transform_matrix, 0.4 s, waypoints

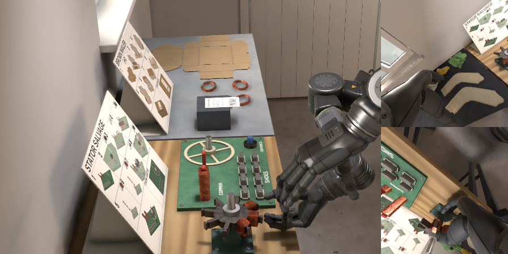R 560 -90 81, 100 -4 -1, -1 -1 -100, 45, tips 15 17 124, 24 77 125, 7 77 125, -10 40 66, -21 39 60. L 528 284 359, -1 0 -100, -100 0 1, 96, tips 15 12 123, 21 -106 124, 4 -106 125, -13 -107 122, -28 -104 102. Base. Camera 723 1145 939, 1 -89 -45, -100 1 -5
right matrix: -0.043 -0.008 0.999 0.560 -0.999 -0.005 -0.043 -0.090 0.005 -1.000 -0.008 0.081; gripper: 0.045; thumb: 0.015 0.017 0.124; index: 0.024 0.077 0.125; middle: 0.007 0.077 0.125; ring: -0.010 0.040 0.066; little: -0.021 0.039 0.060
left matrix: 0.001 -1.000 -0.006 0.528 -1.000 -0.001 0.001 0.284 -0.001 0.006 -1.000 0.359; gripper: 0.096; thumb: 0.015 0.012 0.123; index: 0.021 -0.106 0.124; middle: 0.004 -0.106 0.125; ring: -0.013 -0.107 0.122; little: -0.028 -0.104 0.102
base: 0.000 0.000 0.000

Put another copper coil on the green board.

right matrix: -0.046 -0.004 0.999 0.561 -0.999 0.000 -0.046 -0.086 0.001 -1.000 -0.004 0.080; thumb: 0.015 0.018 0.124; index: 0.024 0.076 0.125
left matrix: 0.001 -1.000 -0.005 0.527 -1.000 -0.001 0.000 0.283 0.000 0.005 -1.000 0.360
